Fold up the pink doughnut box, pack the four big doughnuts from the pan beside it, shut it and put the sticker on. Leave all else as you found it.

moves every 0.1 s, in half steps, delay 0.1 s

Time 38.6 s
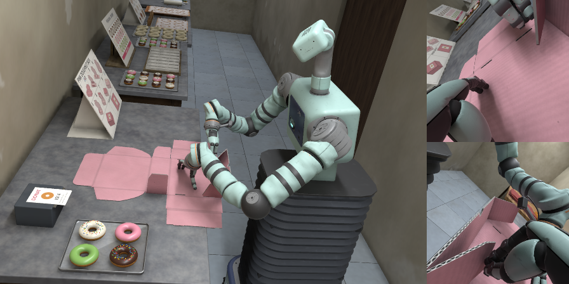C528 R523704600504597478498478402000t512533605i518540605m504541605e565701676 L502721580499600500542500409081t513531589i518391590m503387590e554682501

R484430534t501505499i500500499e461458534
R478454533497508497500e480472526 L503506497
R466490528495522491500e504496512 L503482497i500501501m501516509
R459510526494530487500e518510503 L509474498491490495500t499500500m501517508
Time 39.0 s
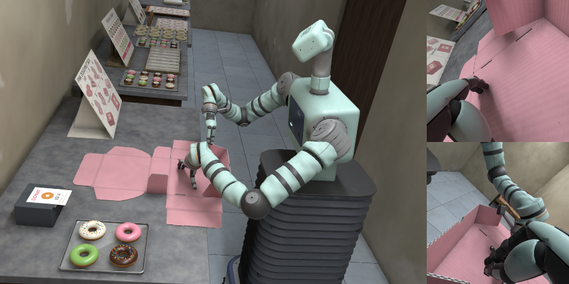C528 R519690607505597477496477403000t512533605i518540605m504541605e558693683 L502720580499600499542500409081t513531590i518391590m503387591e554682501

R461512524494532487500i500501500 L517480496495476497500t500501499i500498499
R463514525494534487500t501504499 L525486495499466498500m500501500
R463514525493534488500 L527490496501464502500m499491496
R462516526493532488500 L525492495501464502500m499489495e519522498
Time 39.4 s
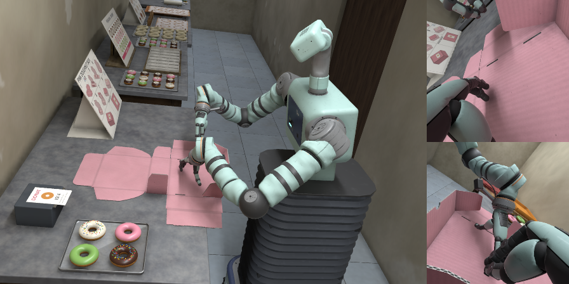C528 R510693613509595471470475408000t512533605i518540605m504541605e561695684 L505716579502600497556496417081t513531589i518391590m504403598e554681499

R459518526496532488500t500504498 L523494497501464502500m499490495e520522502
R457516527494532487500 L523492497501464502500m500493496e517520505
R460516527494532487500 L525492495501464502500m500496497
R462518529494532487500 L526494497501466502500
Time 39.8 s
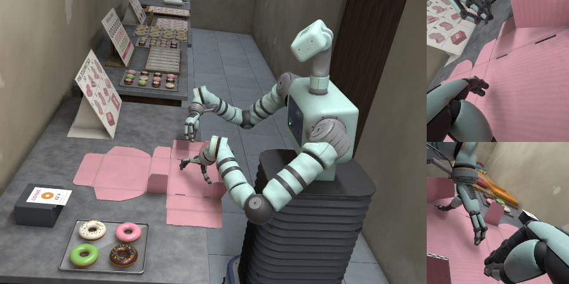C528 R500697619511592463446474420000t512533604i518540605m504541605e564696684 L510715579501600499577499436081t513532589i518390590m503391593e558685498

R462516529494532487500e506508488 L526492497501466502500
R462516529494534487500e503508487 L519494498501474502500
R463518528496534485500e501506492 L509496498501488502500
R463520530496532485500e498504491
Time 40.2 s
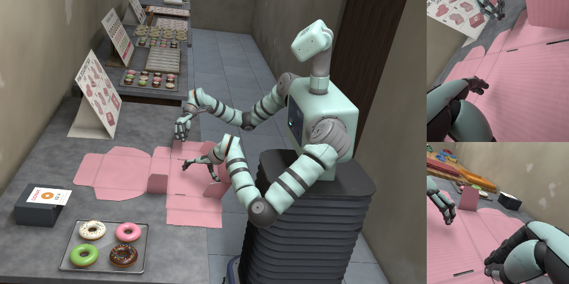C528 R491701625511589456425478437000t511533604i518540605m504541605e565698682 L514714578500600500590501456081t513532589i518390590m503389591e562690501

R463520530494532487500
R463520530494532487500
R466520531497532487500
R466520531496532485500
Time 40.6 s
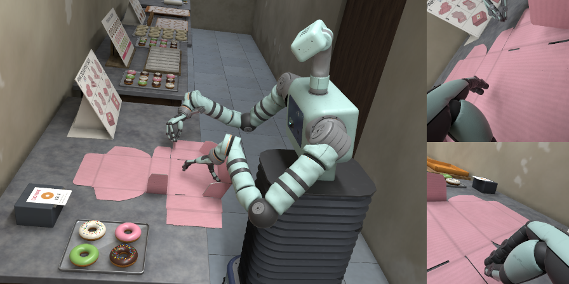C528 R482706632510585449410486458000t511533604i518540605m504541605e565698681 L515714578499600500591501458081t513532589i518390590m503389591e562690501

R466520531494532487500
R465522533494532487500i501501500
R468524534496532485500
R478516523497524490500
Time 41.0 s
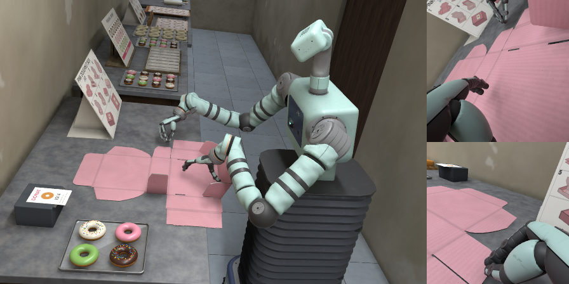C528 R474712640507582443402495482000t511533604i518540605m504541605e564698680 L515714578499600500590501457081t513532589i518390590m503389591e562690501

R492504509i500501500
R500498500
hold
hold
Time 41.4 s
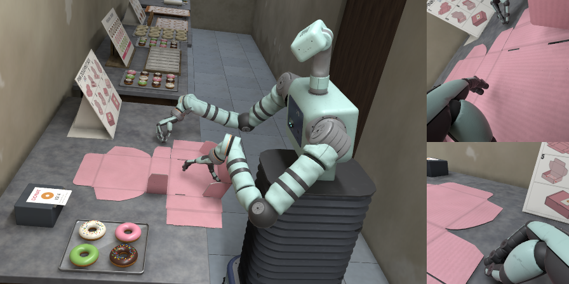C528 R471714643504581441400500492000t511533604i518540605m504541605e563698679 L515714578499600500590501457081t513532589i518390590m503389591e562690501

L500510500
R500496500 L498528501
R498496501 L498534501499500498500
L500532500496500495500
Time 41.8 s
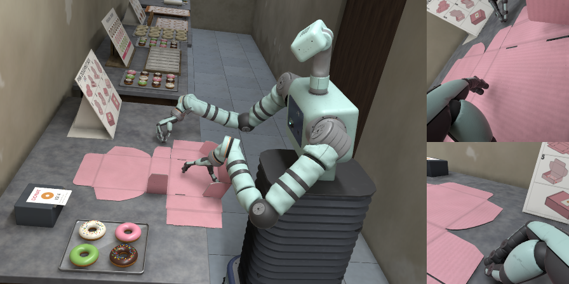C528 R471714643504581441400499492000t511533604i518540605m504541605e563698679 L514717578500600500590500457081t513532589i518390590m503389591e563691501

R500498500 L502520499497500503500
L503510497497500515500
L502506499498500523500t499499500m500503502
L502506499499500527500m500503502
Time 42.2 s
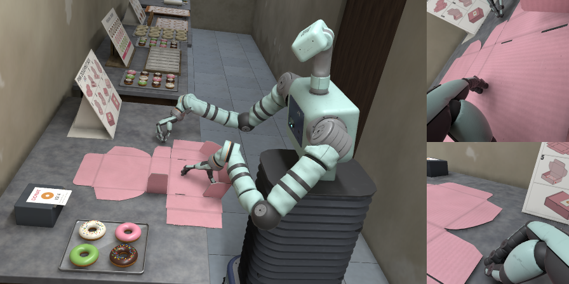C528 R471714643504581441400499492000t511533604i518540605m504541605e562698679 L514721578495600498590504457081t513532589i518389589m503387589e565693501

L503506497497500528500m500503502
L503504497498500530500m501503503
R501500489490500498500 L502504499499500524500
R502502470475500497500e503514475 Lt500499501m501504503
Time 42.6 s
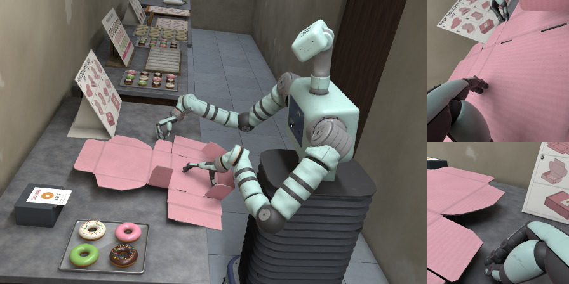C528 R471714643504581441400499492000t511533604i518540605m504541605e562698679 L514720578475597497588521457081t512532588i518390589m503388590e570696500

R501504460465502498500
R503506459462500498500
R505500468470500498500 L499508498501500494500t500499502m501505503
R506490479486502499500 L497510497502500483500e486490499
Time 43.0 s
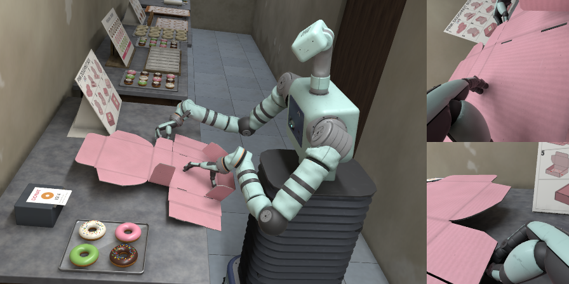C528 R471715635506564424400500492000t511533604i518540605m504541605e563701673 L514720578471596496587525457081t512532588i518390590m503388590e570696500

R505476481494502499500 L496510498503500475500
R504460473 L496512498503500472500t501499502m501506503
R503456466500502500500 L497512497503502472500
R502462462 L500512497504500473500
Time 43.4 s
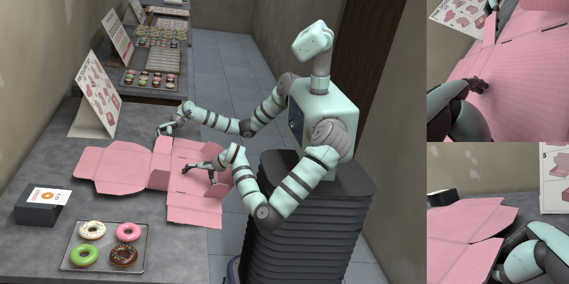C528 R472710630505559419400500493000t511533604i518540605m504541605e564702672 L514720578488599497590509458081t512532588i518390590m503388590e566694502

R501468458500502500500 L502510499502500480500m501506504
R505476455e493504475 Lm501507505
R503484453501502502500
R502490452504502502500 Lt500499500m501508506
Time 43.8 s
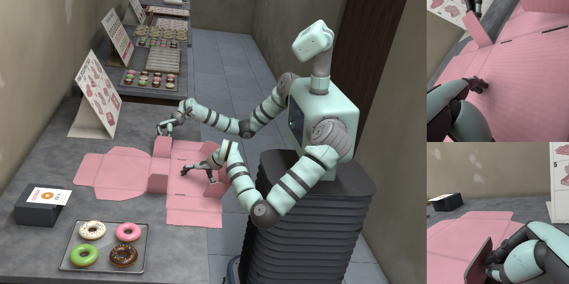C528 R472704621504559419400500495000t511533604i518540605m504541605e563702669 L514721578500600499590499457081t513531590i518389589m503387589e564693502

R502496452507500499500 Li500501501
R503504453510500500500 Lm501509506
R503510453511500501500 Lm501509507
R503516456511500501500
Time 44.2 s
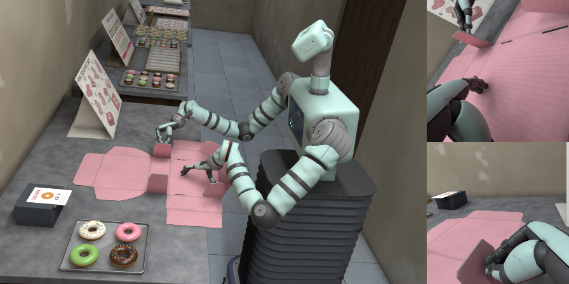C528 R473703610503563422400500496000t511533604i518540605m504541605e561703663 L514721578500600499590500457081t513531589i518390590m503388589e564693502

R502520462510500500500 Lm501509507
R502524470510500500500 L502512499i500501500m501510506
R501528473511500501500 Lm501510506
R501530479511500501500
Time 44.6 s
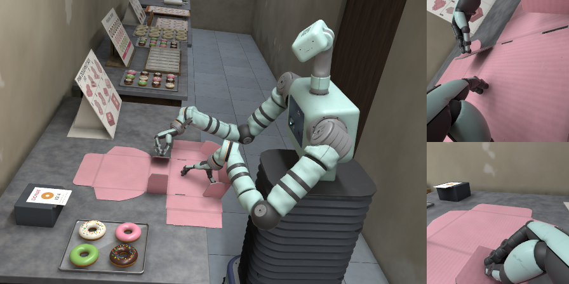C528 R473708602503569428400500496000t511533604i518540605m504540605e561703658 L514720578499600500590501457081t513531589i518390590m503388590e564693502

R501500489t501504499e489492512 L502512499498500491500t500500501m501511506
R500452503503500500500e477484526 Lm501511507
R500424518 Li500499500
R499418527 Lt500499500
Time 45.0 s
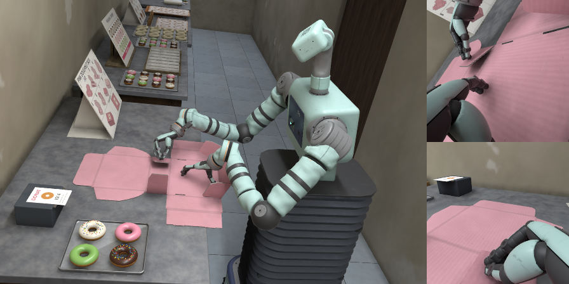C528 R473707600502573432400499496000t512533604i518540605m504541605e558702660 L514720578499600500591501458081t513531589i518391590m504388590e564693502

R498420533 Lt499499500m501511507
R497422541 Lm501512507
R498444533 Lt499500500
R499476514
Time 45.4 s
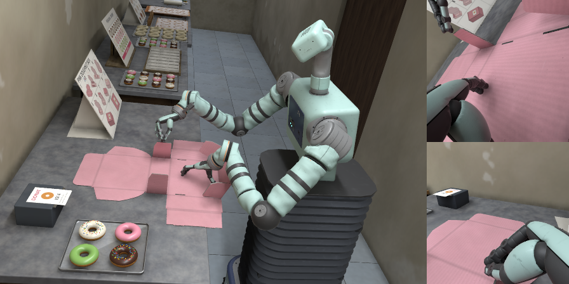C528 R473690607502573432400499496000t512533604i518541605m504541605e552697666 L514720578499600500591501458081t513531589i518390590m504388590e564693502

R500494503
Lm501512507
hold
hold
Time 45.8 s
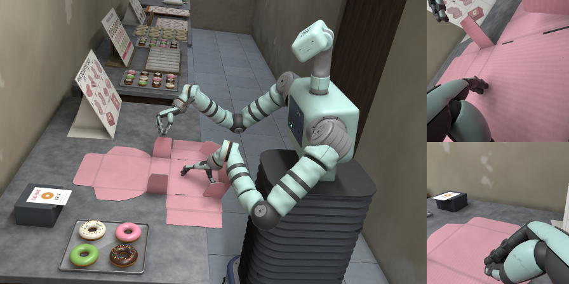C528 R473687609503573432400500496000t512533604i518541605m504541605e551695667 L514720578499600500591501458081t513531589i518390590m504388590e564693502

Lm501513507
R500500500i500499499
Lt500499500
Rt501504499
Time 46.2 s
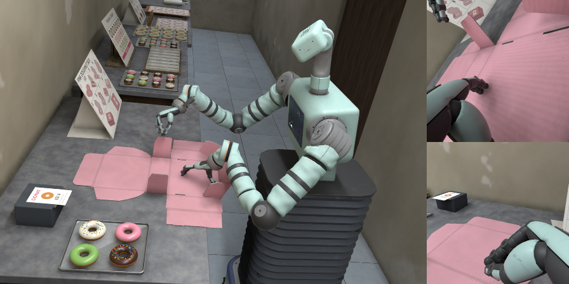C528 R473687609503573432400500496000t512533604i518540605m504541605e551695667 L514720578499600500591501458081t513531589i518390590m504389590e564693502

R500498500 Lm501513507
Ri500501500
R500498500501498502500t501504499 L503508497t501500500
R497498500508486506500t501498500i501507502m500505501 L503490497t501500501
R497500500513476510500t500489500i501515502m500513500 L502474499496504493500t500500501m500514507
R500498500516472513500t500484500i502520501m500517500 L487476500499516496500
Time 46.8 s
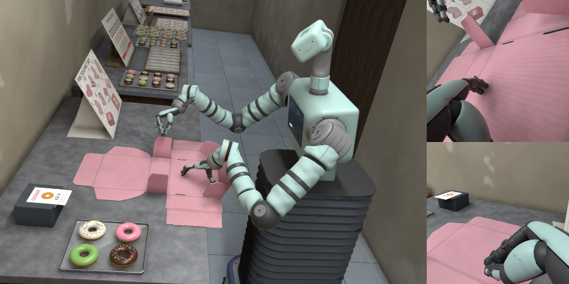C528 R472688609504575434400498491000t512533604i518540605m504541605e550694668 L514719578500600500591500457081t513531589i518390590m504392593e564693502

R503496500516470513500t500486500i500517500m500512499 L476486502499528498500m499496498
R503494500514470514500i499511499m500509500 L473494502500532500500m500490495
R503496500514472514500t501497500 L470496501501532502500m500489495
R503494500515472516500e486488496 L469496500503532503500m500493496
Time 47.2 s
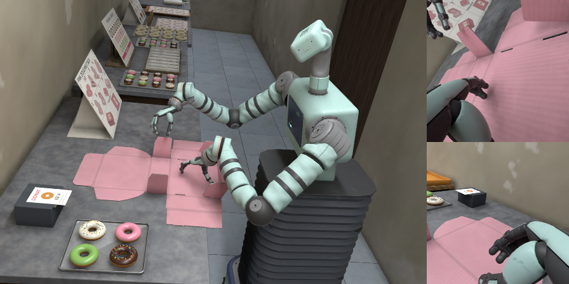C528 R472688610510583445406490468028t512518604i519560606m504557605e547691670 L509717579501600499581498442081t513531589i518390590m504396595e559688500

R503494500515472516500t501501500i499500499 L472498500504530502500
R506494501513472515500i499499500 L484512500501518502500
R507494502513472515500 L499526498
R507494502513472515500 L504530499496500495500
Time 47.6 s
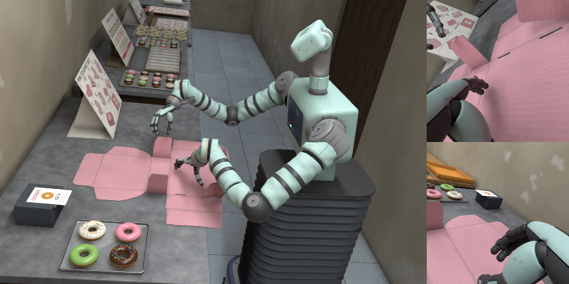C528 R472687610510590457416484447030t513518604i518561605m504560605e544688671 L503718579500600500568500427081t513531589i518390590m504390591e556684499

R507492502513470515500 L503524500494500492500
R505494503513470515500 L502522499492500494500t500500499
R501498504513472515500 L500520500i500502501m500503504
R499500506513472515500
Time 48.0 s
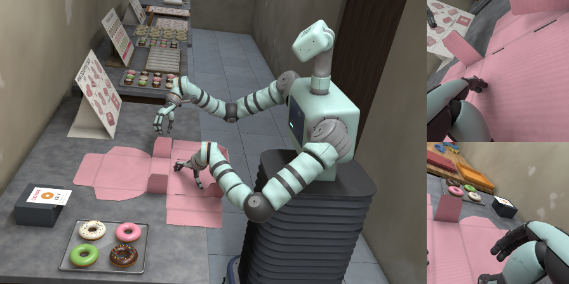C528 R474686611507594468433481428030t513518604i517560606m504560605e542685671 L504721579501600498568498426081t513531589i518388588m503386587e557685500

R502498506513472515500 Li500503502m500504505
R505498506513472515500 Lt501500500i500503502m500505506
R505500506513472515500 Lt501500501i500503503m500505507
R502500506513472515500e494494492 Lt502500501i500504503m500506507
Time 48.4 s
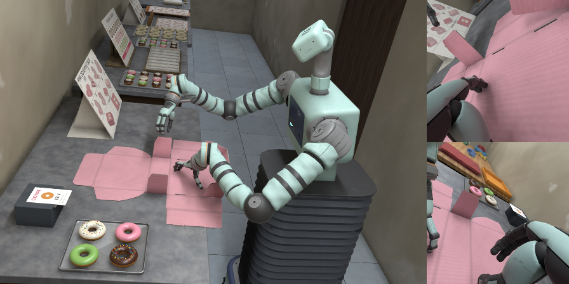C528 R475687612501598478453481414030t513518604i517560606m504560605e540682672 L503721579500600499568499426081t513531588i518388588m503386587e557685500

R502502506513470515500 Lt501500501m500507508
R502506506513470515500 Lt500500501m500508508
R502508506513472515500
R502510506514472514500 Li500503502m500509507
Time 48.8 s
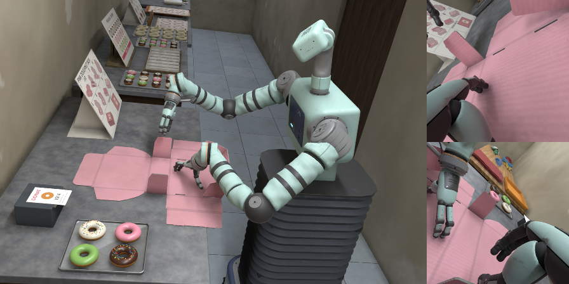C528 R475688613492599487476486404030t513518604i517560606m504560605e539681671 L503721579499600499568500426081t514532589i518390589m504386589e557685500

R502510506514472514500 Lm500509507
R501512507515472516500 Lm500510507
R501518507516476513500
R501532504508486506500 Lt500499500m500511508
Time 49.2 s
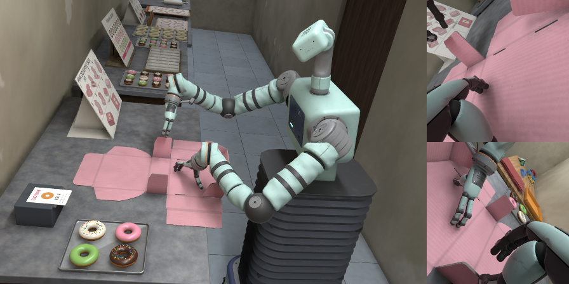C528 R476690615482598496499496400030t513518604i517560606m504560605e538679671 L503721579499600500568500426081t513532589i518391590m504387589e557685500

R498544501 Li500502502
R498548501e515528487 Lt499499500m500512508
R500544500e515526487
R500524500 Lt499499501i500501501m500513508
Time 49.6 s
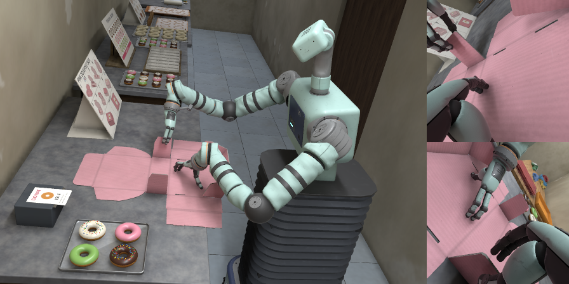C528 R476699615479598498505499400030t513518604i517560606m504560605e540683669 L503721579499600500568501426081t513531588i518390590m504387589e557685500

Lt499499501
R498500501 Lm499514508
hold
Rt500503500i500496500m500497500 Lm500514509
Rt500504500i500494500m500495500 Lm500515509
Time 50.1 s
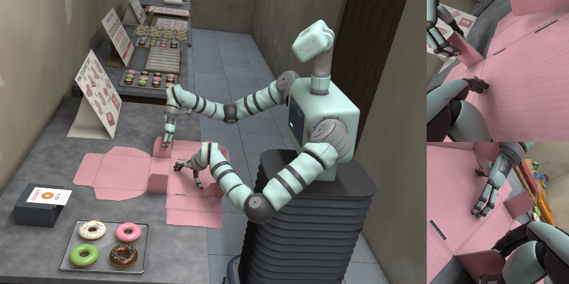C528 R476703615479598498505499400030t513518604i517560606m504560605e541685669 L503721579499600500568501426081t513531588i518390590m503387589e557685500

Rt500504500i500494500 Li500501500
Rt500504500i500494500m500495500
Rt500504500i500494500m500495500 Lt499499501m500516509
Ri500494500m500495500
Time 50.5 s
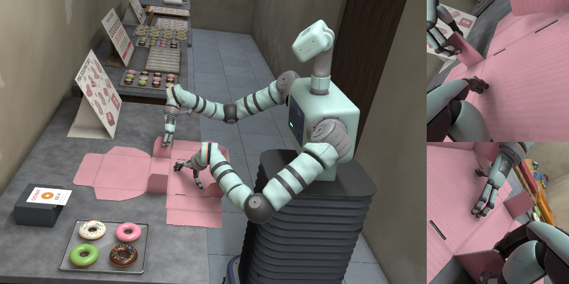C528 R476703615479598498505499400020t513522604i517554606m504555605e541685669 L503721579499600500568501426081t513531589i518391590m503387590e557685500

Rt500503500i500494499m500495500
Rt500504500i500493499m500495500 Li501500500m500517509
Ri500494500m500495500 Lt500499501
Rt500504500m500495500 Lm500518509
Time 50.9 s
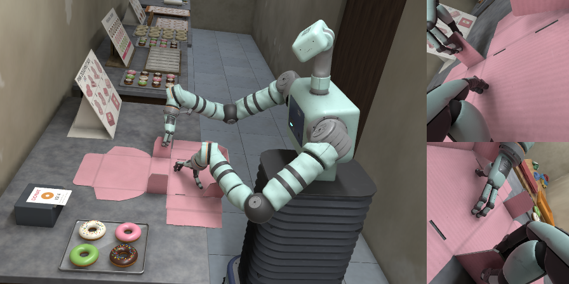C528 R476703615479598498505499400009t513526604i517546605m504549605e541685669 L503721579499600500568501426081t512531589i518391590m503388590e557685500

Rt500504500i500497500m500495500
Rt500504500m500496500 Li500499500
Rt500501500i500497499m500500499
Rt500507498i500493498m500499499 Lm500518510
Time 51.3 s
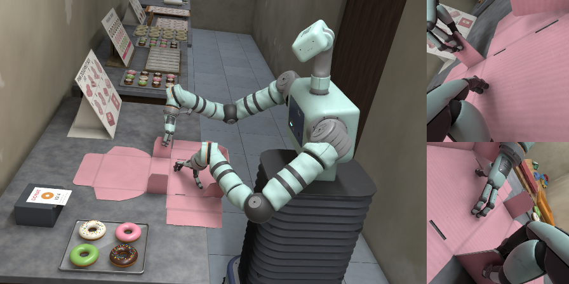C528 R476703615479598498505499400001t513530605i517543606m504543606e541685669 L503721579499600500568501426081t513531589i518390590m503388590e557685500

Rt501513495i499489496m500497498 Lm500519510
Rt501516494i499488495m500496498 Li499500500
R503498500
R514494501501500502500t501516494i498488495m500496498
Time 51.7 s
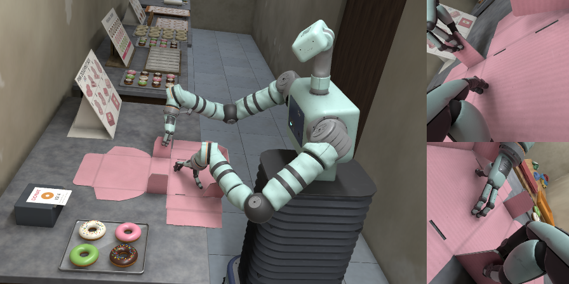C528 R476703615479598498505499400000t513531604i519541605m504542604e541685669 L503721579499600500568501426081t513531589i518389590m503388590e557685500

R525490503 Lm500520510
R531492503500498503500m500497499
R533494502
R534496501500500503500t503518493
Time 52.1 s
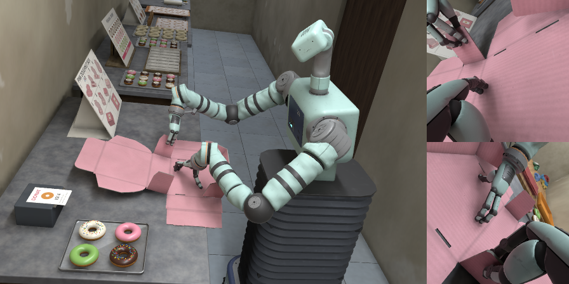C528 R481702616477597498505499400000t512529605i522539605m503541604e544687671 L503721579499600500568501426081t513531589i517389590m504388590e557685500

R536500499
R536504499t506518493i494489495 Lm500520510
R533506499498498501500e522518505
R533510499500498503500e525520503
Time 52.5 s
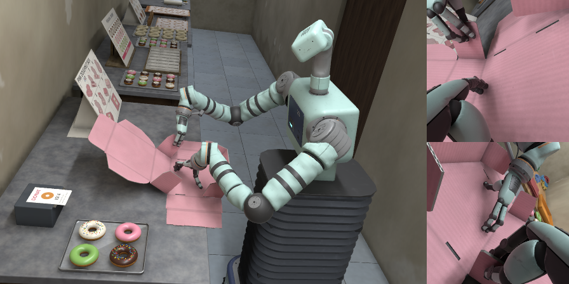C528 R487702616475597498505499400000t510530604i520539605m503541604e548690675 L503721579499600500568501426081t513531589i517389590m504389590e557685500

R532512498t508518493e525518503
R530516499501500502500e524518504 Lm499521510
R527518498500500503500
R524522498 Lt500500501
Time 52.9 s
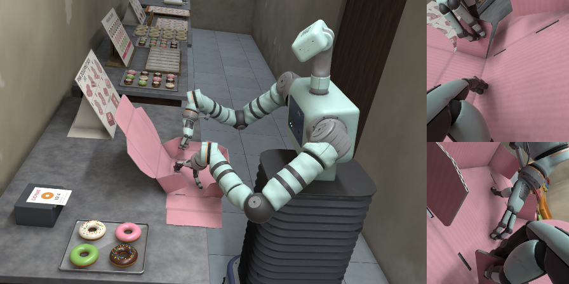C528 R494705615472596498505500400000t511530604i519540605m503541604e554694676 L503721579499600500568501426081t513531589i517389590m503389590e557685500

R523524499500500500500
R520526499501500502500
R516528497500502500500
R507524489499512498500
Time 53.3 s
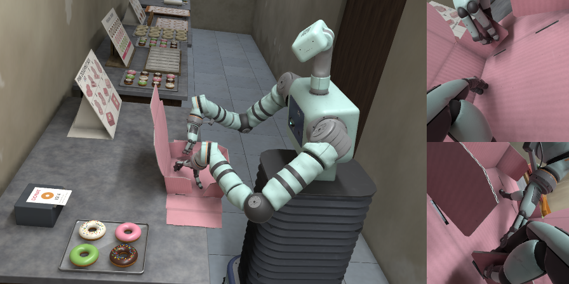C528 R498710615471596498504500400000t512530604i519540605m503542604e560698676 L503720579499600500567501426081t513531589i517389590m503389590e557685500

R499520483500522497500t508518493
R496520483500526497500e516520472
R493522482499528496500e517520468 Lm501522511
R490522482499528496500
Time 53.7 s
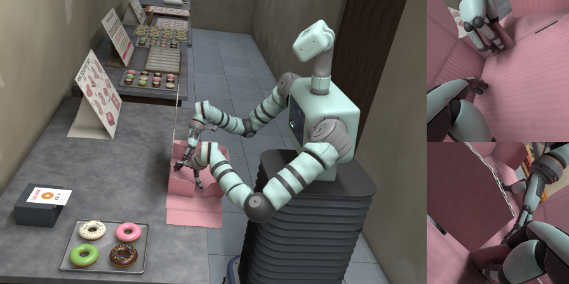C528 R498714612472596502488499401000t515530604i519540605m503541604e564702672 L503720579499600500567500426081t512531589i517389590m503388590e557685500

R491524486500524497500 Lt500499500
R494520492500514497500t503518493
Rt498517494i497490496m501497499 Lm501523510
hold
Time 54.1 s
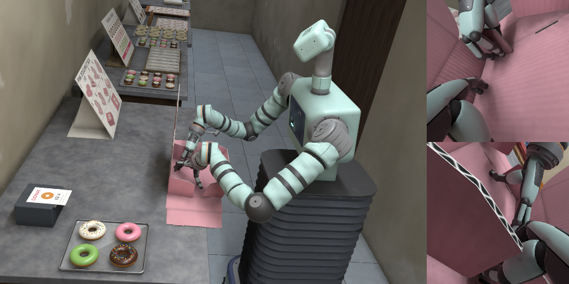C528 R497716610475597506474499403000t516529605i519539604m503541604e565704668 L503720579499600500568501426081t512531589i517389590m503388591e557685500

hold
L503516497i500502501m501522510
L502484499t501494506i500507506m501514509
L502446493494500489500t501489509i500513509m501515510
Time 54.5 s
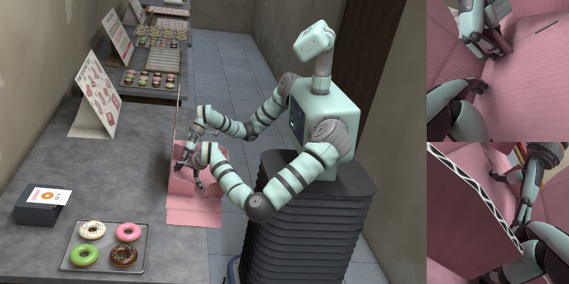C528 R498716609475597506474499403000t514529605i518539604m504540604e565704667 L503720579500600499568500426081t512531589i517391590m503390592e557685500

L503426472502502493500t501489508i501512509m500512508
L505424449512504496500t500492505i500513508m500511506
L508430434517504499500i500511507m500511505
L510438427520504502500t500496502i500512505m500511502
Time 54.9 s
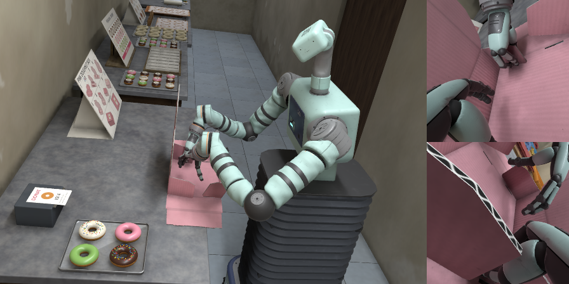C528 R497716609475597506474499403000t515529605i518539604m504540604e565704667 L504705572502600505566502425081t513519598i518405601m503409604e555678493

L511446421521502504500t500495503i500512504m500510501
L511454419521500504500t500493504i500510502m500512500
L513462415521496506500t500493503i500509500m500512500e576492438
L515470411523494509500t500491503i500511500m500511500e588498444
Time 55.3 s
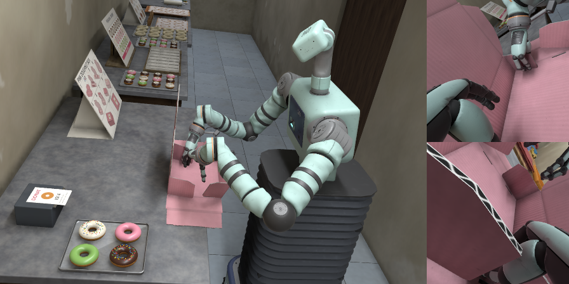C528 R497716609475597506474499403000t515529605i518539604m504540604e565704667 L507693554498598520565517426080t513513602i518419606m503422605e567673477

L518478408524494511500t500488502i500510500m500505500e596500450
L519488407523492512500t500488501i500505500m500504500e599504460
L522498407523492512500t500487500i500504500e602514473
L523508409523492512500t500489500e600524490
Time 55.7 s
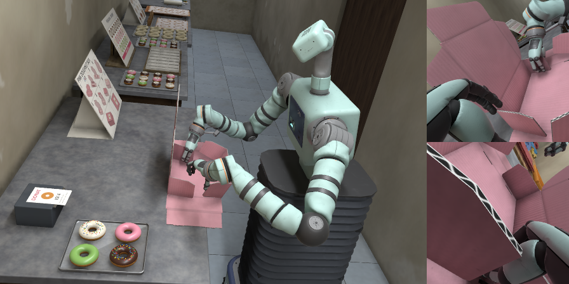C528 R497716609475597506474499403000t514529605i518539604m504540604e565704668 L511689534488592538567535434057t513499605i518429606m503430605e587673466

L526518412523490515500t500495501i500505500m500503500e599536507
L531528415523488515500t501485500i500512499m500506499e596548522
L536540421523490515500t500498500i501500500m500499500
L537548428521492516500t500493499i500503500m500501500
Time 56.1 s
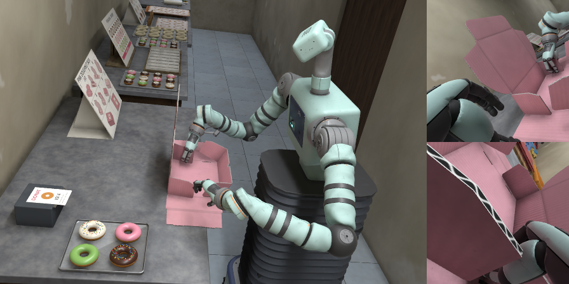C528 R497716609475597506474499403000t514529605i518539604m504540604e565704667 L517694515475582552566554448038t513487605i518437605m504435605e609681467

L540560439521492516500t499504499i500494500m500497500
L544568449521492516500m500498500
L545574463518496516500i500496500
L545580476516498513500t500502500
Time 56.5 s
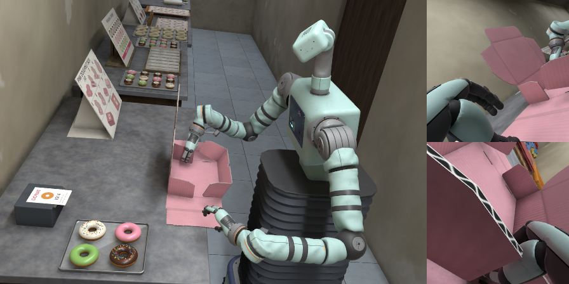C528 R497716609475597506474499403000t514529605i518539604m504540604e565704667 L526707503462568563560570461044t513489604i518433605m503432605e623693479

L547584488513500513500
L546582499512502511500
L544582510510504510500e501530548
L541576516508504509500e494528549
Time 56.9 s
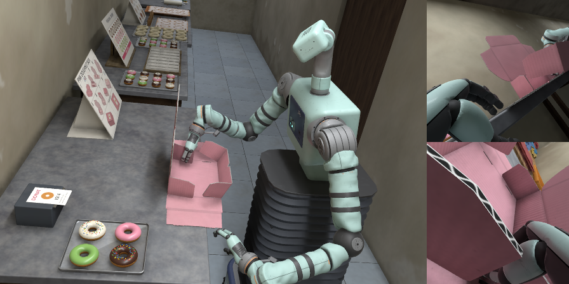C528 R497716609475597506474499403000t514529605i518539604m504540604e565704667 L536725500455556569552579469046t513490604i518432605m503431605e628701490

L524546511e494516528
L507514505500502500500
hold
hold
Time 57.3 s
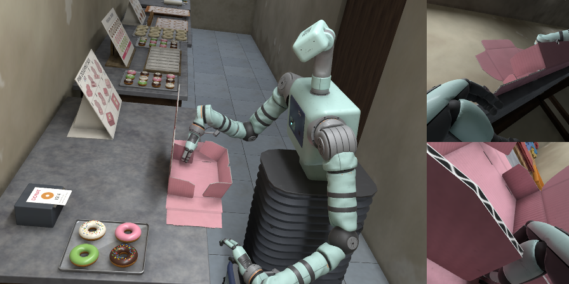C528 R497716609475597506474499403000t514529605i518539604m504540604e565704667 L540733502454553572549582471046t513490604i518432605m503431605e627705497

hold
hold
L497498503
L495498504
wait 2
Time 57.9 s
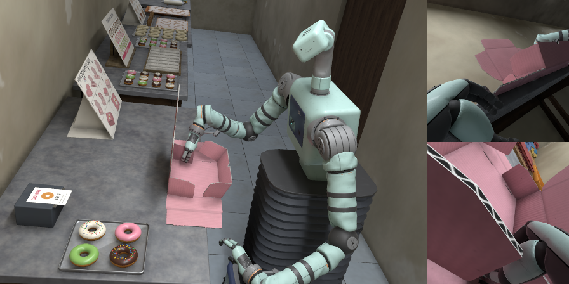C528 R497716609475597506474499403000t514529605i518539604m504540604e565704667 L540733502455553572549582470046t513490604i518432605m503431605e627705497

L484504531501504502500
L471510562503508503500
L467512573503508503500
L469506569501508504500
